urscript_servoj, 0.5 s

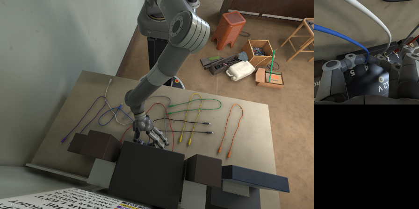R joints -29 76 -34 108 -11 -74 -3, 693 81 40, 66 38 -65, -17 91 37, 3, tips 0 -16 158, 30 98 175, 0 11 159, -30 99 175. Torso joints 899. Base. Camera 817 158 863, -42 -10 -90, -22 98 0
servoj([-0.5077, 1.3231, -0.6007, 1.8802, -0.1979, -1.2937, -0.0573])
rq_move(249)
set_thumb([0.000, -0.016, 0.158])
set_index([0.030, 0.098, 0.175])
set_middle([0.000, 0.011, 0.159])
set_ring([-0.030, 0.099, 0.175])
set_torso([0.899])
set_base([0.000, 0.000, 0.0000])

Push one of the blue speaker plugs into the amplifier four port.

servoj([-0.5016, 1.3279, -0.6086, 1.8399, -0.2197, -1.2696, -0.0440])
rq_move(255)
set_thumb([0.000, -0.001, 0.149])
set_index([0.030, 0.095, 0.176])
set_middle([0.000, -0.010, 0.146])
set_ring([-0.030, 0.098, 0.175])
